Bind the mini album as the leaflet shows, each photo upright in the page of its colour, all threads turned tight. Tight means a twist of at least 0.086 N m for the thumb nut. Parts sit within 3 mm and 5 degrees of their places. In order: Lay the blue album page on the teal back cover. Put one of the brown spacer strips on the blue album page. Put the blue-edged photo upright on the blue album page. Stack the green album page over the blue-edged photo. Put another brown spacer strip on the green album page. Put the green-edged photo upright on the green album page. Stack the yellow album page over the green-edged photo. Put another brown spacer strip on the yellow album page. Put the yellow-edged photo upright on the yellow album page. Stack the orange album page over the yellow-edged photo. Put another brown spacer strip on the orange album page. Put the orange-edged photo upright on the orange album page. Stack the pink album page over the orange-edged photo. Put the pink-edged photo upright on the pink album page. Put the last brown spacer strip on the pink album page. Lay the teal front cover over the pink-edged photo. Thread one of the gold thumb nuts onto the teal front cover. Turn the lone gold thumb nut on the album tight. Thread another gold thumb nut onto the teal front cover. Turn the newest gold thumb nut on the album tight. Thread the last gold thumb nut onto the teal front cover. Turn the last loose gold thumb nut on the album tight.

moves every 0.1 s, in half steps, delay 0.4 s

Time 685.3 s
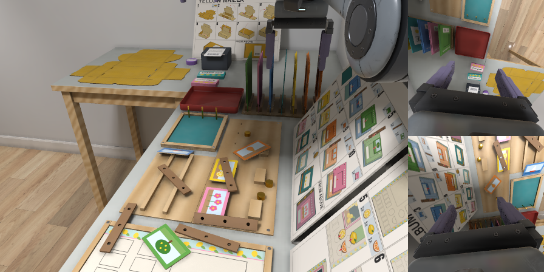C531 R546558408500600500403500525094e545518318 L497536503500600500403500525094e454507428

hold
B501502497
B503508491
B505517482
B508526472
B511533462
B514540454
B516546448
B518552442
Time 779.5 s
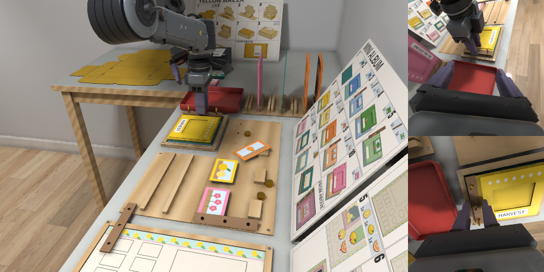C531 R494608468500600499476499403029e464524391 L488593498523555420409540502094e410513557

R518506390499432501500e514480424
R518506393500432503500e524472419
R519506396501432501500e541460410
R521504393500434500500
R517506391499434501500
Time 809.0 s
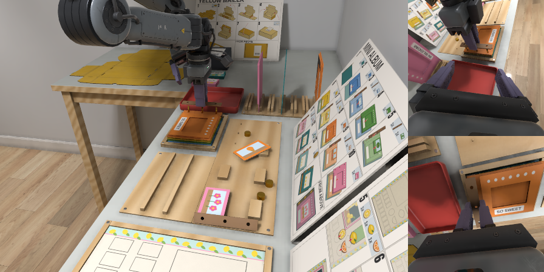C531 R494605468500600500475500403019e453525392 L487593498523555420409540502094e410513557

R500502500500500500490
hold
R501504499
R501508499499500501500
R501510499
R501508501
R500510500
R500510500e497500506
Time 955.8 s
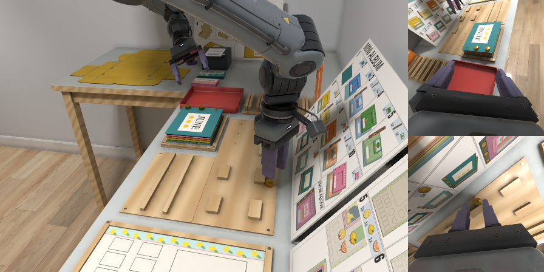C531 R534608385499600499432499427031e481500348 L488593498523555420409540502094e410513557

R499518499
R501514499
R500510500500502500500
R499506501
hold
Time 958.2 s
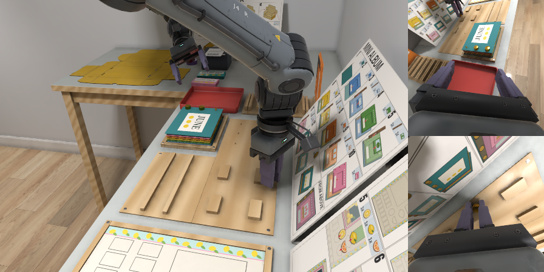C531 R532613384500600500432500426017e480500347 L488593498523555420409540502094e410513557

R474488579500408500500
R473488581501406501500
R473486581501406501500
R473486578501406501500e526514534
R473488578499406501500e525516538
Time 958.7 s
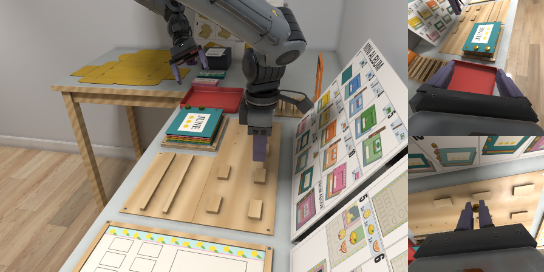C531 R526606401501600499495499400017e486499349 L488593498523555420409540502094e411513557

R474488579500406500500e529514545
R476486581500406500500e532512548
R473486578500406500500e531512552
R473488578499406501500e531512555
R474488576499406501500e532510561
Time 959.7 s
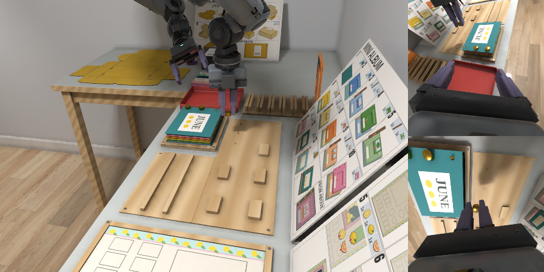C531 R511599444500600500598500519017e502505375 L488593498523555420409540502094e411513557

R487506545500446500500e540474560
R497518516500480500500e518486527
R497520500e508494510
R500514500e506494505
R500508500500500500500e506494505
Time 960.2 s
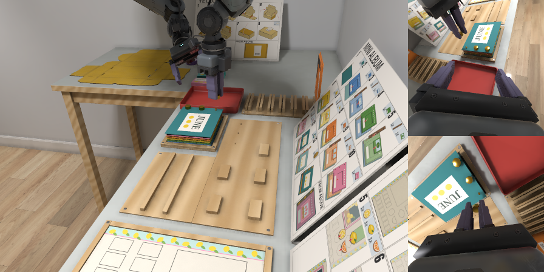C531 R504597465500600500550500587017e513502395 L488593498523555420409540502094e410513557

R500506500e507494507
hold
R500500500
hold
hold
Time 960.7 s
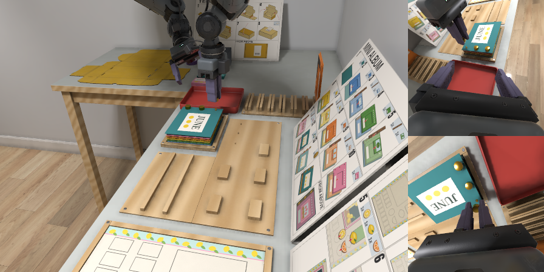C531 R504601465500600500549500587017e515500398 L487593498523555420409540502094e411513557

hold
R500502500
R500508500e503496505
R499510501e506494508
R500510503e505496510
R500510503e503498508
R500510503e502498507
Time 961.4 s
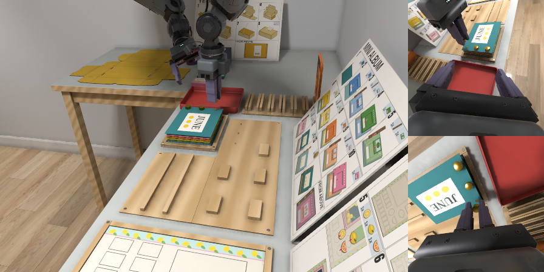C531 R504601465500600499549500587017e515500398 L487593498523555420409540502094e411513557

R500512500e502498507
R500512500e503496508
R499510501e505496510
R500508500e506494508
R500508500e506494508
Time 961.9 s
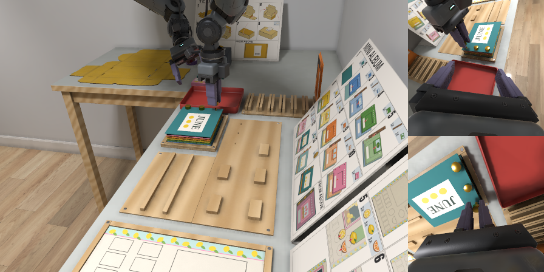C531 R504604466500600500549500587017e516499401 L487593498523555420409540502094e411513557

R500508500e505494510
R500508500e505494510
R500506500e506492508
Re505494507
hold
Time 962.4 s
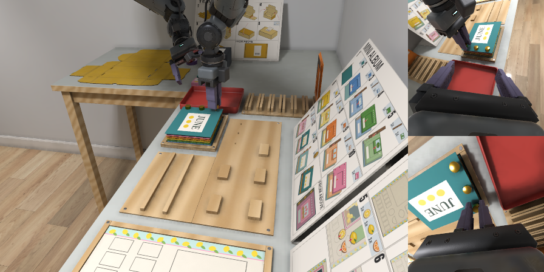C531 R504607466500600500549500587017e517498403 L488593498523555420409540502094e410513557

hold
R500502500500548500500
R501502501500598500500
R501502501500618500500
R501502499500618500500
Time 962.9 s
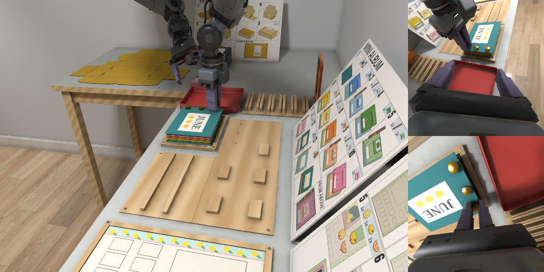C531 R504608466500600500549500587017e518496405 L488593498523555420409540502094e411512557

R501502499501618499500
R500502497500618500500
R500502497500618500500e453536477
R498502496500618500500
R498502496500618500500
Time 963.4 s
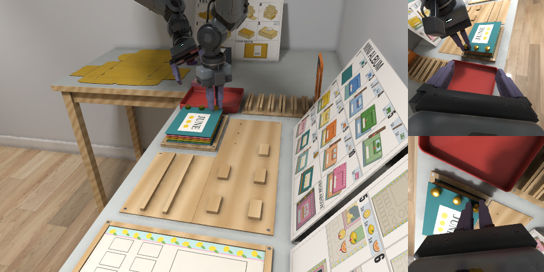C531 R505608466500600500599500514017e511504399 L488593498523555420409540502094e411512557

R496504496500618500500
R496504496500618500500
R494504497501618501500
R494504497501618501500e432532492
R493504499500618503500
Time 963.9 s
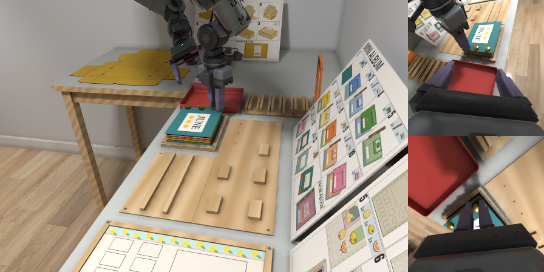C531 R506608466501600500556500417017e498513393 L488593498523555420409540502094e411512557

R493504499501618501500
R493504499500618500500
R492504500500618500500
R492504500501618501500
R493504502501618501500
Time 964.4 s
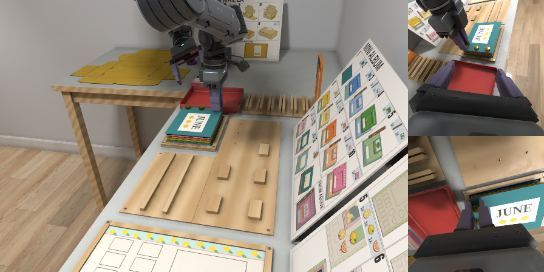C531 R506608465500600500450500413017e481520391 L488593498523555420409540502094e411513557

R493504502500618503500
R493504502501618501500
R495504503500618500500
R495504503500618500500
R495504503501618501500
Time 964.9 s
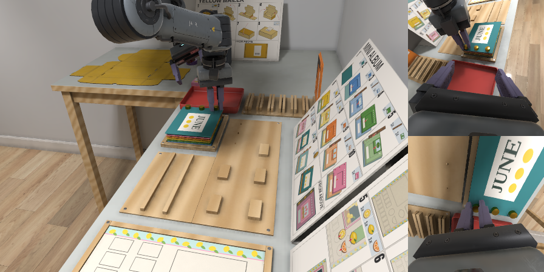C531 R505608464500600500402501518017e463524392 L488593498523555420409540502094e411513557

R497504503501618501500
R497504503500618500500
R497504503500618500500
R497504503500618500500
R499504501500618500500
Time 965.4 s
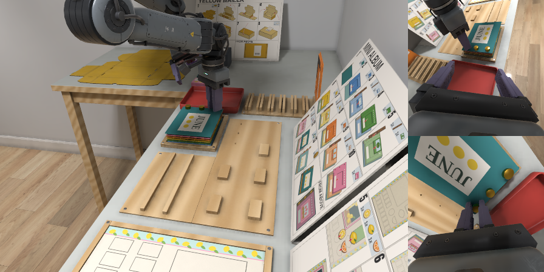C531 R504608465500600500473500596017e451525397 L488593498523555420409540502094e411513557

R499504501501618501500
R500504500501618501500
R500504500500610500500
R499504499500570500500
hold
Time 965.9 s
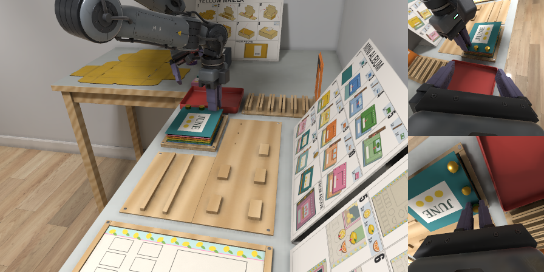C531 R504608466500600500567500574017e445524407 L488593498523555420409540502094e411513557

hold
R499500499500500500500
hold
hold
hold
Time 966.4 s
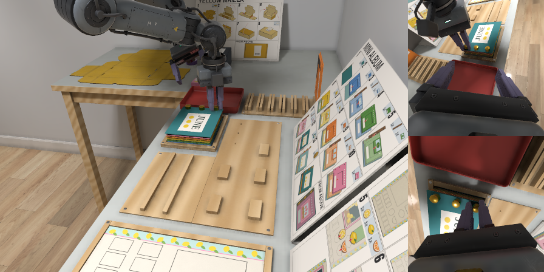C531 R505608466500600500598500519017e441523416 L488593498523555420409540502094e411513557

hold
hold
hold
hold
R500500500500500500511
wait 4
R500500500
hold
R499500499500468500500
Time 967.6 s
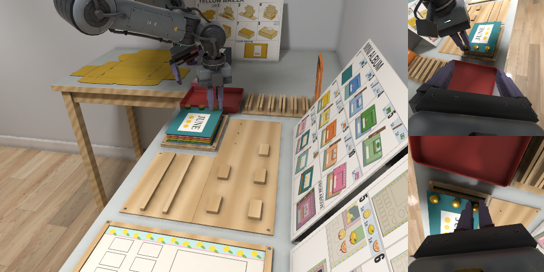C531 R505608466500600500598500519023e441523416 L488593498523555420409540502094e411513557

R499502499499420501500
R498502496497392500500
R500500497500384500500
R497500497501382501500
R497500497501382501500
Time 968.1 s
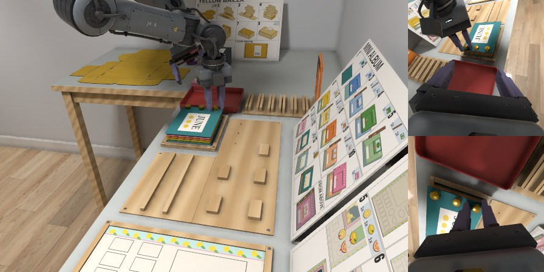C531 R504608466500600500589500546028e443524412 L487593498523555420409540502094e411513557

R499500499500384500500
R500500500500384500500
R500500500501384501500
R500500500500384503500
R500500500499384501500
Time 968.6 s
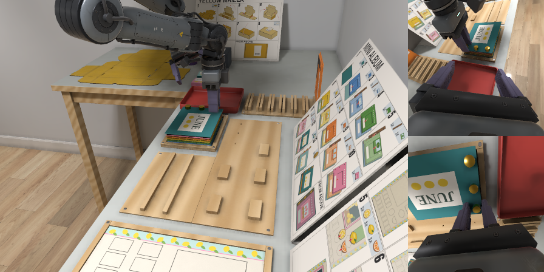C531 R504608465501600499497501600028e449525399 L487593498523555420409540502094e411513557

R500500500500384500500
R500500500501384501500e549496485
R500500500500384503500
R501500501499384501500
R499500501500382500500
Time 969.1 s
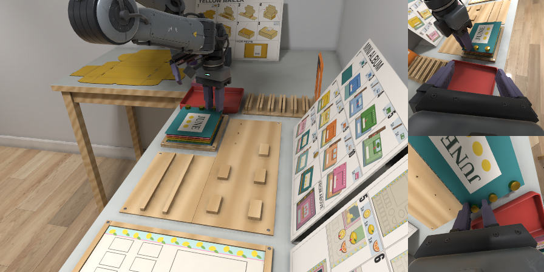C531 R504608465501600499409501541028e459525393 L487593498523555420409540502094e411513557

R500500500501382501500
R501500499500384503500
R501500501499384501500
R500500500499384501500
R500500500499384501500
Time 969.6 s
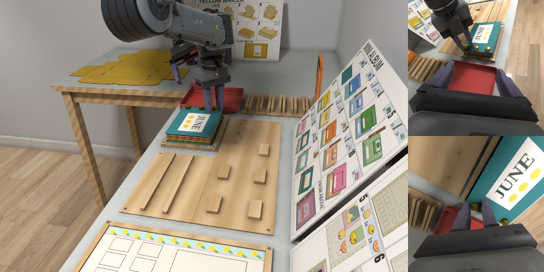C531 R504608465501600500424501435028e476522391 L487593498523555420409540502094e410513557

R499500501501384501500e557474505
R500500500501384501500
R500500500500384500500
R501498501500384500500
R499498501499384501500
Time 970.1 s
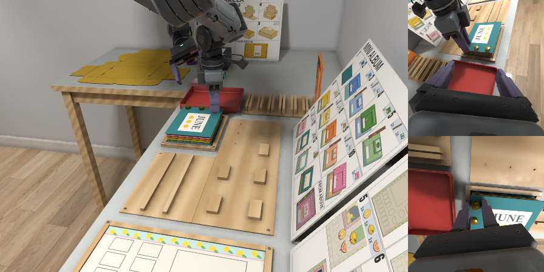C531 R504608465500600500535500407028e494515392 L488593498523555420409540502094e410513557

R500500500499384501500
R501500501500384500500e536472519
R500500500500382500500
R497500500499382501500
R500498503500384503500
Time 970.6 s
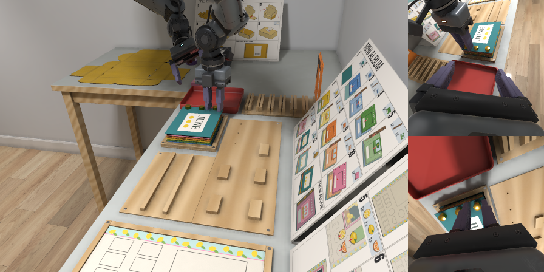C531 R504608465500600500598500480028e508506397 L487593498523555420409540502094e410513557

R501498501500384503500
R501500499500414500500
R500500500500460500500
hold
hold
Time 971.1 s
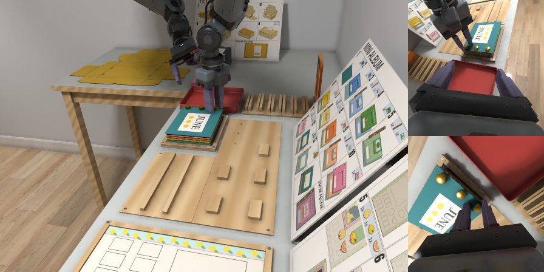C531 R504608465500600500561500579028e518497404 L488593498523555420409540502094e410513557

R499500499500502500472
hold
hold
hold
hold
hold
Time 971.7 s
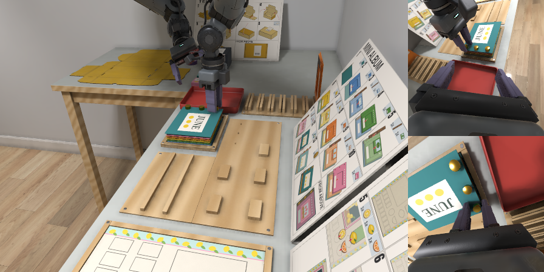C531 R504608465500600500547500588028e519496405 L487593498523555420409540502094e410513557

hold
R499502499500530500500
R499502499500580500500e475528477
R499500499500610500500
R497502497500618500500
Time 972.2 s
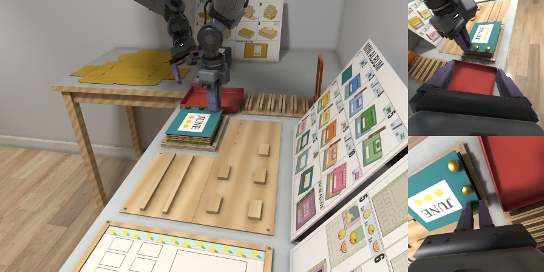C531 R504608466500600500547500588017e519496405 L488593498523555420409540502094e410513557

R496502499500618500500
R496502499500618500500
R496502499500618500500
R496502499501618501500e452534478
R493502499501618501500
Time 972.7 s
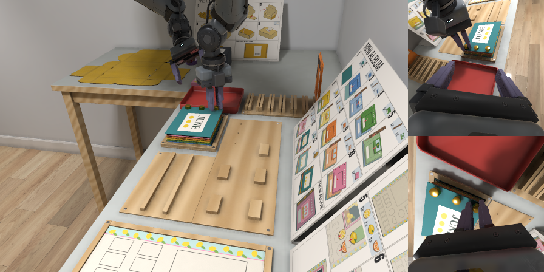C531 R505608466501600500600499503017e511503399 L488593498523555420409540502094e411513557

R493502499501620501500
R494502500500618503500
R493502502500618503500
R493502502500618500500e434534492
R493502502500618500500
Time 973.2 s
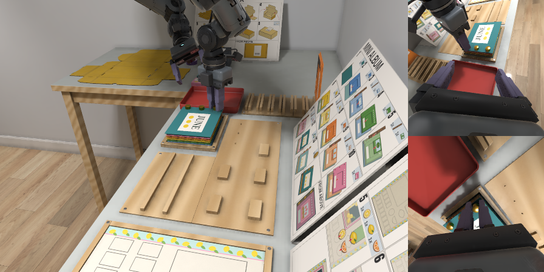C531 R506608466501600500556500417017e499512394 L488593498523555420409540502094e411512557

R493502502501620501500
R493502502501620501500
R493502502501618501500
R493502502501618501500
R495502503501618501500
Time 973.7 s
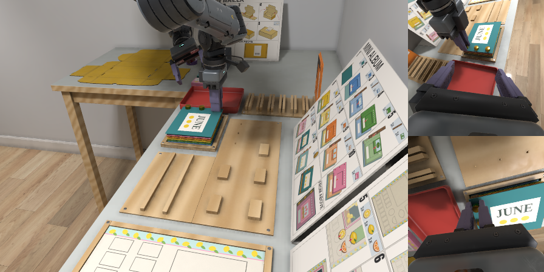C531 R506608465501600499450500413017e483520392 L488593498523555420409540502094e410513557

R496502502501618501500
R496502502501620499500
R497502500501620499500
R497502500501618501500
R497502500501618501500
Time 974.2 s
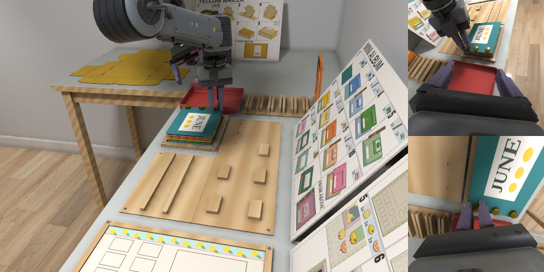C531 R505608465500600499400500507017e465524393 L488593498523555420409540502094e410513557

R496502499500620500500
R496502499500620500500
R496502499500618500500
R497502500500618500500
R497502500500620500500
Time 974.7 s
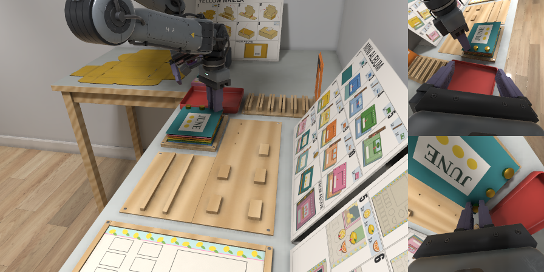C531 R505608465500600500473500596017e453525396 L488593498523555420409540502094e410513557

R496502499500620500500
R496502499501620501500
R496502499501618501500
R494502497499588501500
R493502496499540501500
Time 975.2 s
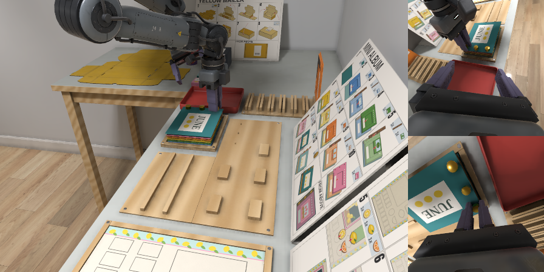C531 R505608466501600500575499566017e445525406 L488593498523555420409540502094e410513557

R493502496499510501500
hold
R499500499500500500500
hold
hold
